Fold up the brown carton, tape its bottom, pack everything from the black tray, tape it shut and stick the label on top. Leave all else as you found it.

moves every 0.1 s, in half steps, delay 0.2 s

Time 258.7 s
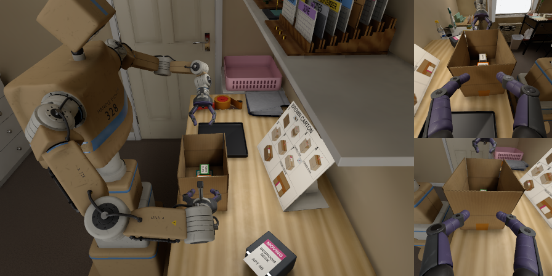C537 R491676401500543590600500500050t500467646i500533646e439628340 L491666495499542409400500501050t500534646i500467647e439631575

hold
R496498502
R496498504 L498502498
R496498506 L498514496
R498498512 L498528490
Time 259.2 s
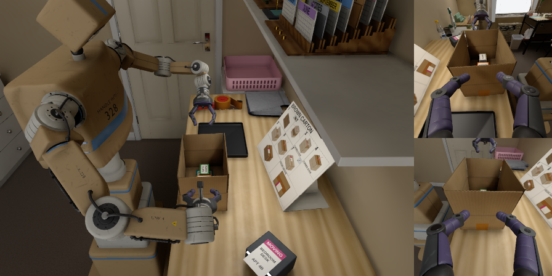C537 R491676401500543591600500500050t500467646i500533646e439628340 L491666495499542409400500501050t500534646i500467647e439632574

R500498520e504498504 L500540484
R500496528e502500502 L500542474
R498496536500500498500e500502502 L498528466502498498500
R496498536e500506504 L496512464
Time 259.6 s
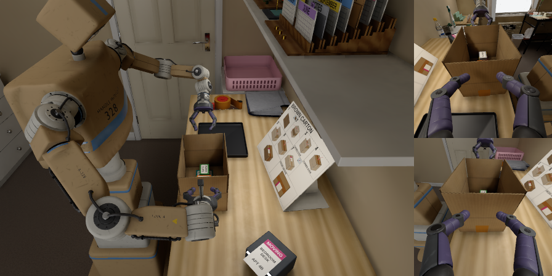C537 R491676405500543590600500500050t500467646i500533646e439629340 L491674491499542409400500501050t500534646i500467647e440634571

R496496528e502502504 L496500472
R496498518e504502504 L498498484
Re504500504 L498498494
hold
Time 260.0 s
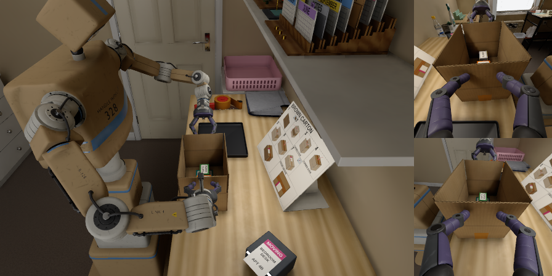C537 R491676411500543590600500500050t500467646i500533646e439630340 L491676485500543410400500500050t500534646i500467647e440637568

R496496502
hold
Li500499500
R498496504 L496496496
R498496512496500500500 L498496490504500500500
R498496524492500500500t500499500 L498496478508500500500
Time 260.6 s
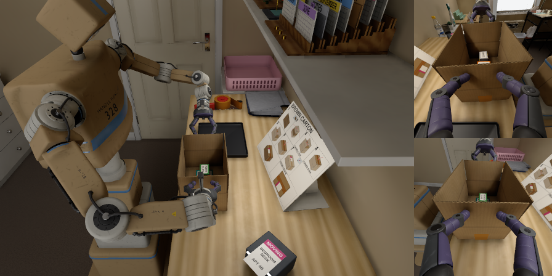C537 R491676411500543590600500500050t500467646i500533646e438630340 L491676485500543410400500500050t500534646i500467647e440637568

R496498536486500500500 L498498464514500500500
R496502546482500500500 L496502454518500500500
R498508552480500500500 L496508450520500500500
R498514552478502500500 L496514450520502500500
